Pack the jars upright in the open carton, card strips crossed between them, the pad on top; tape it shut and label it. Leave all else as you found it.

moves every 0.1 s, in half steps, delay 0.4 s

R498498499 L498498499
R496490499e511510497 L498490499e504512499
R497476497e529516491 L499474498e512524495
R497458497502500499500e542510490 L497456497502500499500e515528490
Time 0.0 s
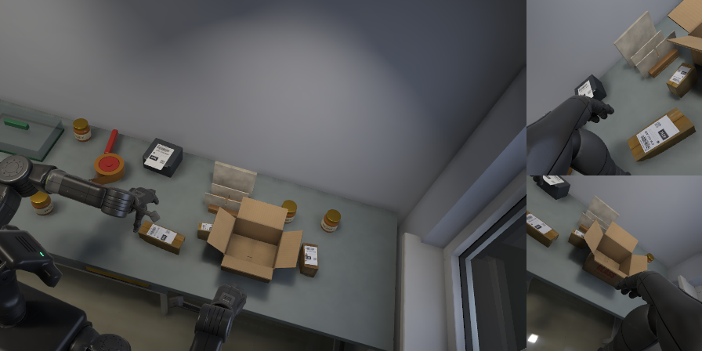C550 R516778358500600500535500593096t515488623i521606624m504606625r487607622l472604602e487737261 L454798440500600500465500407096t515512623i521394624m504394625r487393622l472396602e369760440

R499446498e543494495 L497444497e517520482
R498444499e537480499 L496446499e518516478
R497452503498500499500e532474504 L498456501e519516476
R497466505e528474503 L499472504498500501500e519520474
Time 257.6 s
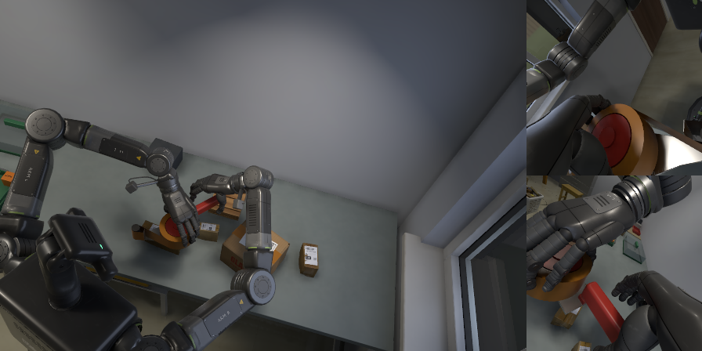C550 R501782446478598496408481535074t515501624i521591626m504591625r488591622l472592608e536771373 L481785422504600495438506579096t504515620i525394621m504395624r484404621l468417611e391725454

R613508432501538496500e543506398 L421504589501474498500t497465504r502515500l503503501
R615508433503538497500e535502399 L421506589501474498500t495465504
R615508431503538497500e527500404 L423506589500476500500t495465504
R617508431501538496500e519500406 L425506590500476500500t495465504m499516501
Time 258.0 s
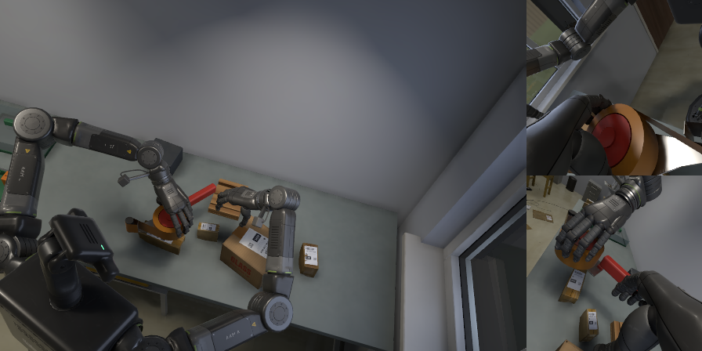C550 R523782435480598502418482555074t515503624i521591626m504591625r488592622l472592608e548772357 L473786432505600495432507573096t502514620i526395621m504395624r484404621l468418611e382726455

R615510431501538496500 L427506590500476500500l504505500
R615508433502538494500 L425506590502476501500
R615508433502538494500 L423506589502476501500
R617508433503540495500 L423506589500476500500
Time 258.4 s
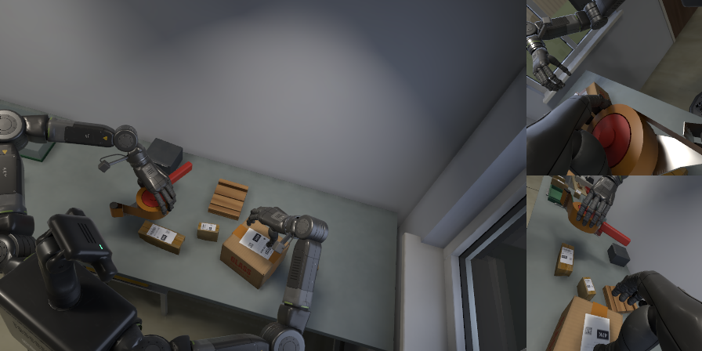C550 R546784421484598509435483574073t515503624i521591626m504590625r488592622l472592608e555773336 L457788450507600496420508560096t500514620i526395621m504395624r484404621l467417611e364731454

R617510431503540497500 L423506589500476500500e460516485
R606508437501536496500 L425506588500476500500
R596506442501532496500 L425506590502476501500
R573504457501524496500 L425506590500476500500e477530494
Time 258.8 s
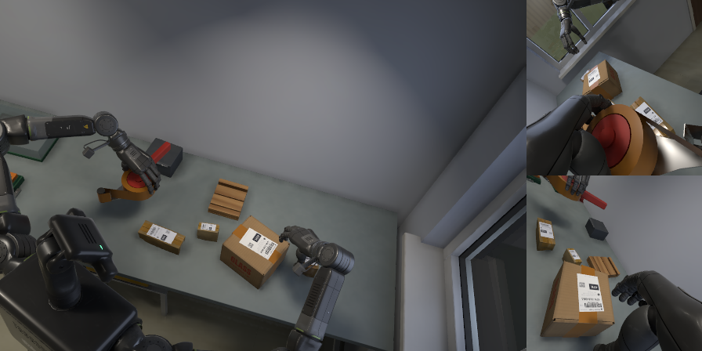C550 R570786409490599513457484589073t515503624i521591626m504590625r488592622l472592608e557772320 L442790468508600497411508546096t499514620i526395621m504395624r484403621l468417610e351736451

R549502471501516498500 L425506590500476500500
R524500486501508498500 L425506590500476500500
R508498492501504498500 L425506590502476501500
L432514577502478501500
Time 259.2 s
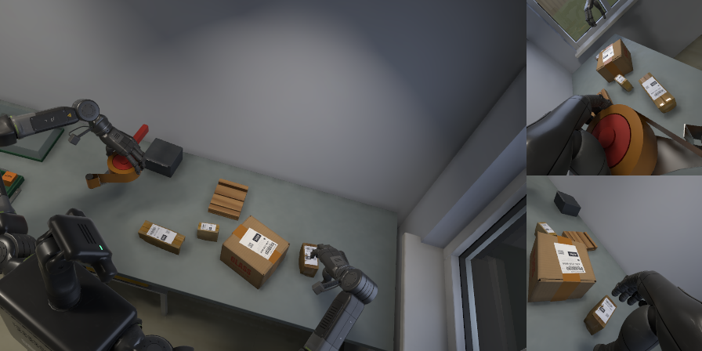C550 R591788397495598517479483596073t515503624i521591626m504590625r488592622l472592608e557771310 L427792486508600498405508530096t499514619i526395621m504395624r484403621l468417610e343740449

L444526564500482500500
L462544542500488500500
L482562522502494501500
L494574507
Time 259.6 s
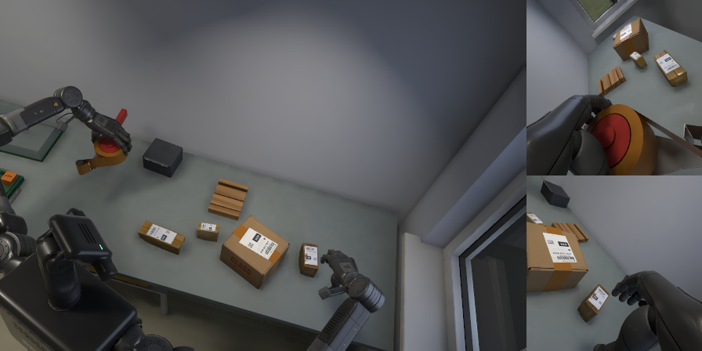C550 R596788394497598517485483597073t515503624i521591626m504590625r488592622l472592608e557771308 L412794504509600499401509514096t499514619i526395621m504395624r484403621l468417610e341745448

L498578499
L499566498
L499546498
L501524498
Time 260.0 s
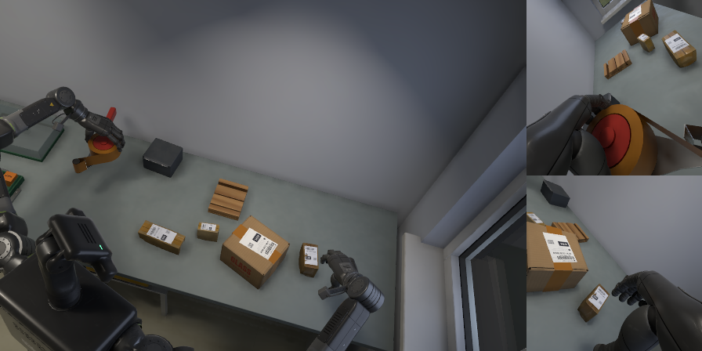C550 R596788394497598517485483597073t515503624i521591626m504590625r488592622l472592608e557771308 L406805512509600499401509506096t499514619i526395621m504395624r484403621l468417610e342749450

hold
hold
hold
hold
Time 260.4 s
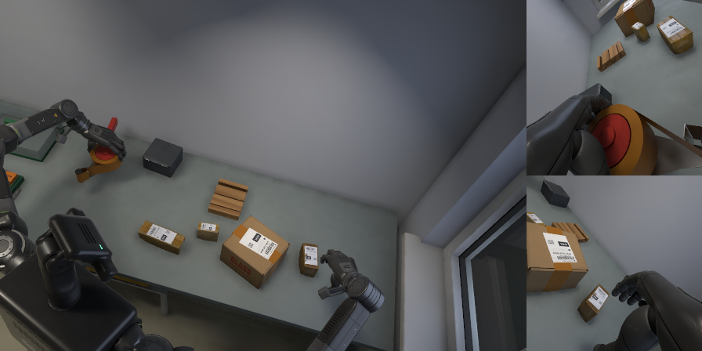C550 R596788394497598517484483597073t515503624i521591626m504590625r488592622l472592608e557771308 L406818512509600499401509506096t499514619i526395621m504395624r484403621l468417610e344754451

L498494499500498500500
hold
L499502498e503496503
L499516498e507496504
L501534498e511508507
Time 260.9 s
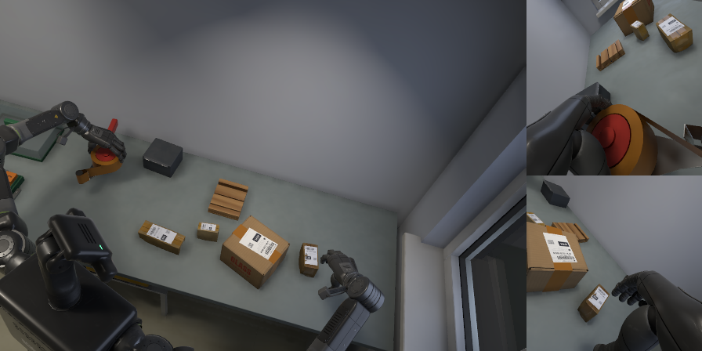C550 R596788394497598517484483597073t515503624i521591626m504590625r488592622l472592608e557771308 L406819512509600499401509506096t499514619i526395621m504395624r484403621l468417610e344754451

L501550498
L501556498
L499548498
L498534499
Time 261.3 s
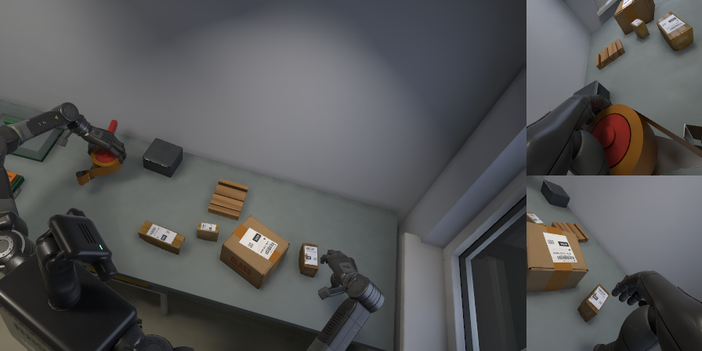C550 R596788394497598517484483597073t515503624i521591626m504590625r488592622l472592608e557771308 L406821512509600499401509505096t499514619i526395621m504395624r484403621l468417610e344754452

L499522498
L501514498
L501510498
L501506498
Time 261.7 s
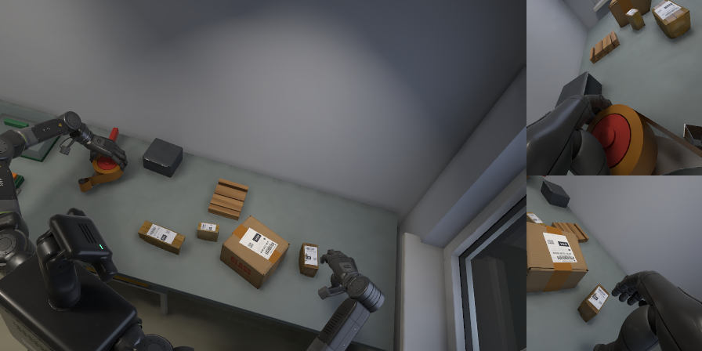C550 R596788394497598517484483597073t515503624i521591626m504590625r488592622l472592608e557771308 L406832513509600499401509505096t499514619i526395621m504395624r484403621l468417610e346758453

hold
hold
Lt498466505i499516503m499515501r501510501
Lt499484504i500508502m499507501r501507500l502502500
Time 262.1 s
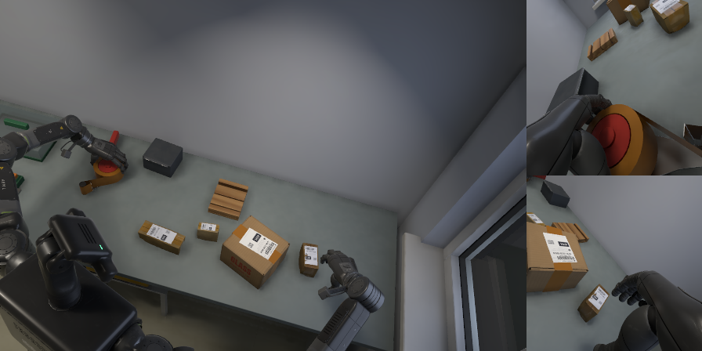C550 R596788394497598517484483597073t515503624i521591626m504590625r488592622l472592608e557771308 L406836513509600499401509505096t499514619i526395621m504395624r484403621l468417610e348760454

Lt501500500i500500501m500500501r500501500l500499500
Lt500501499i500499499m500499500r500499500
Lt500501499i500499499m500499500r500499500l501500501
Lt500501499i500499499m500498500r500498500l501499500
L497502497t500502498i500497498m500497499r500497500l500497499
Lt505507497i498485491m500490494r502489499l501491497
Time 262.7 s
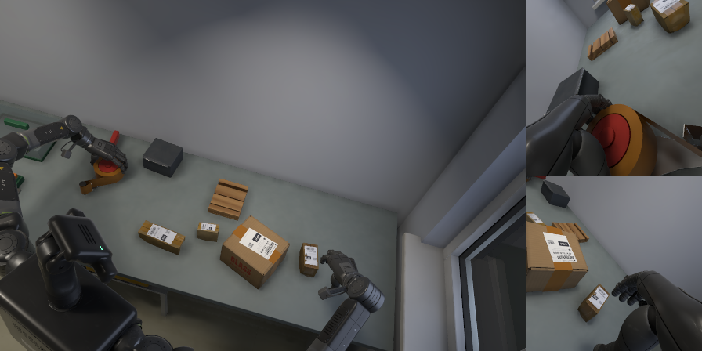C550 R596788394497598517484483597073t515503624i521591626m504590625r488592622l472592608e557771308 L406836513509600499401509505096t499516619i526394621m505394625r484402621l467416610e348760454

Lt516512492i496480487m499486490r503483495l502477489
Lt515511493i496484490r503481491l504470483
Lt509505498i497493496l503477485
Lt505500502i498500501r501492495l501484487
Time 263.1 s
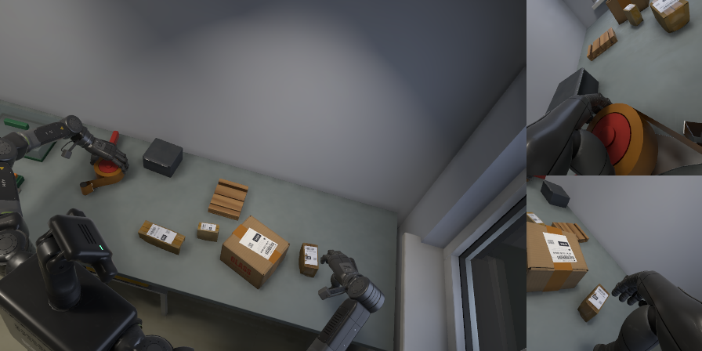C550 R596788394497598517484483597073t515503624i521591626m504590625r488592622l472592608e557771308 L406836513509600500401509506096t499519617i527391619m505392624r484400621l467415611e348760454

Lt502498502i499503503m500499500
Lt500498500i499504504
Lt500499500i500504504l500499499
Li500503503
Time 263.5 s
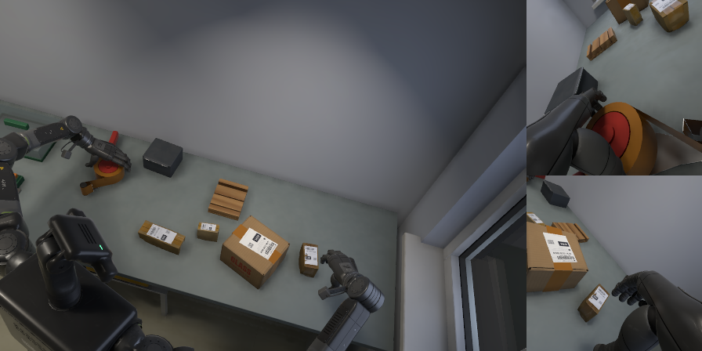C550 R596788394497598517484483597073t515503624i521591626m504590625r488592622l472592608e557771308 L406836512509600499401509506096t513532611i522372608m504378615r487380613l471388597e348761454

hold
hold
L499482498
L499466498
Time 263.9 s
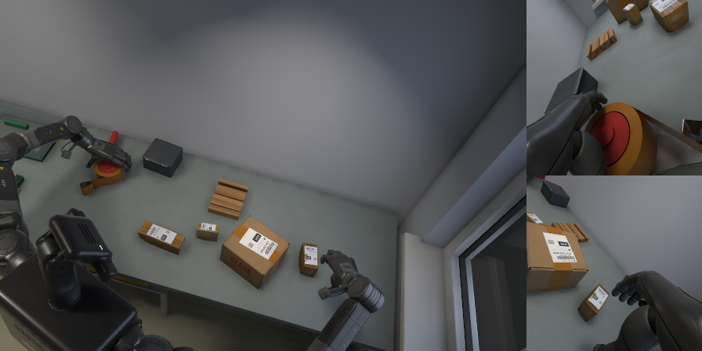C550 R596788394497598517484483597073t515503624i521591626m504590625r488592622l472592608e557771308 L406836512509600499401509506096t514529613i521376612m504377615r487376611l471380590e348761454

L498442499
L499426498
L500414492499502496500
L502412486498502491500
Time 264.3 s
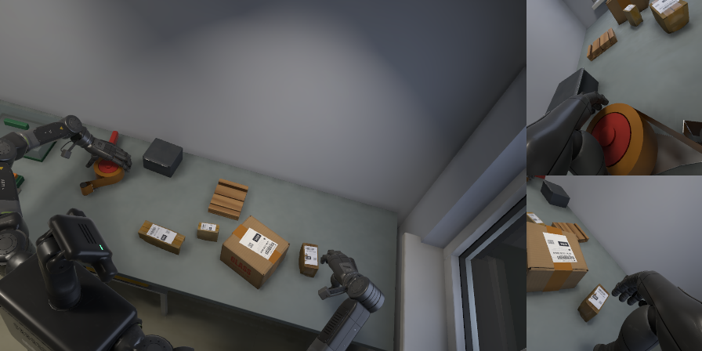C550 R596788394497598517484483597073t515503624i521591626m504590625r488592622l472592608e557771308 L406835512509600499401509506096t515529613i521377614m504377615r487376611l471381590e347760453

L504408476498504483500
L505406466498506475500
L504406462497508470500
L506408460495508470500
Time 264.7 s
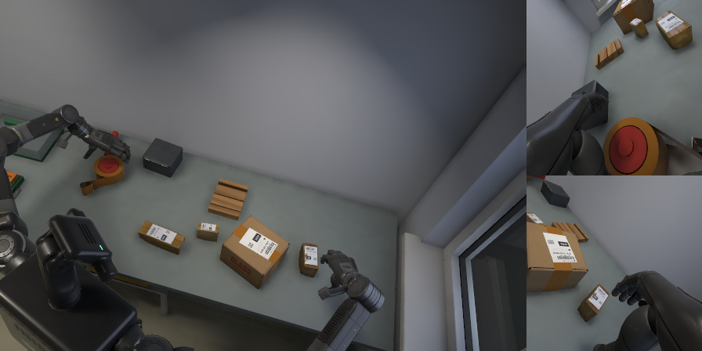C550 R596788394497598517484483597073t515503624i521591626m504590625r488592622l472592608e557771308 L406820512511599499401511506096t515529613i521377614m504377615r487376611l471381590e344755451

L508412463495508472500
L505422466496508474500e475496483
L503440474499506481500e483496487
L503460482499504487500e490498491
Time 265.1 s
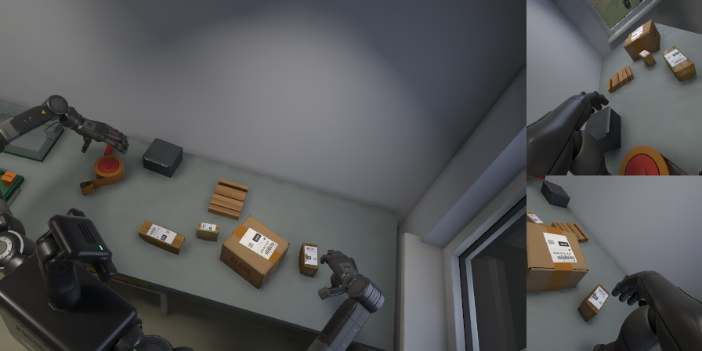C550 R596788394497598517484483597073t515503624i521591626m504590625r488592622l472592608e557771308 L408802505527596497404527510096t515529613i521377614m504377615r487376611l471381590e336753446

Le497502497
L501492498499500498500
hold
hold
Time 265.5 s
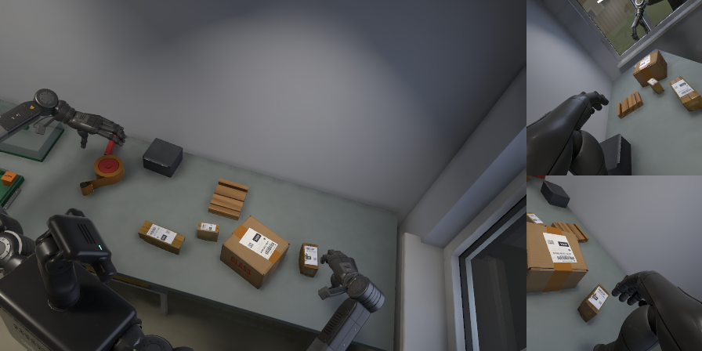C550 R596788394497598517484483597073t515503624i521591626m504590625r488592622l472592608e557771308 L409788499541591494410542514096t515529613i521377614m504377615r487376611l471381590e331753442

hold
hold
hold
hold
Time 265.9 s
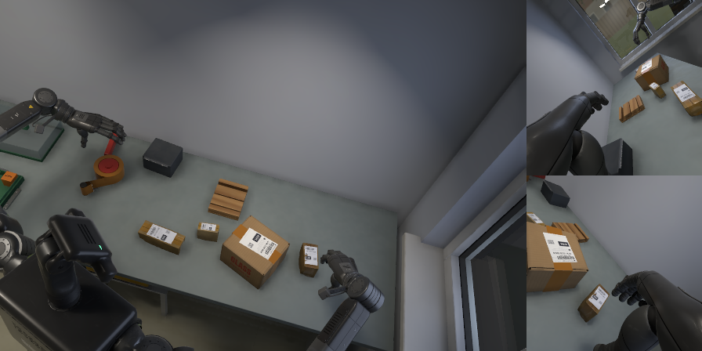C550 R596788394497598517484483597073t515503624i521591626m504590625r488592622l472592608e557771308 L410786499543590494411543514096t515529613i521377614m504377615r487376611l471381590e331753442

hold
L499498498
hold
hold
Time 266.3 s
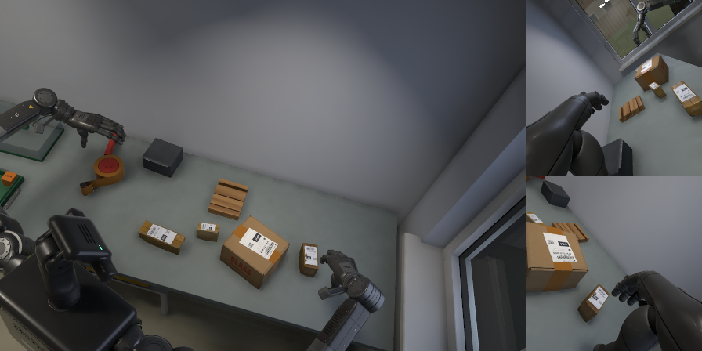C550 R596788394497598517484483597073t515503624i521591626m504590625r488592622l472592608e557771308 L410786499543590494411543514096t515529613i521377614m504377615r487376611l471381590e331753442

hold
hold
hold
hold
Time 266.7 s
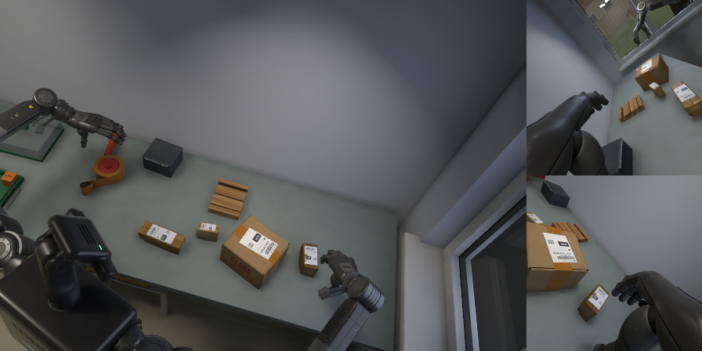C550 R596788394497598517484483597073t515503624i521591626m504590625r488592622l472592608e557771308 L410786499543590494411543514096t515529613i521377614m504377615r487376611l471381590e331753442

done
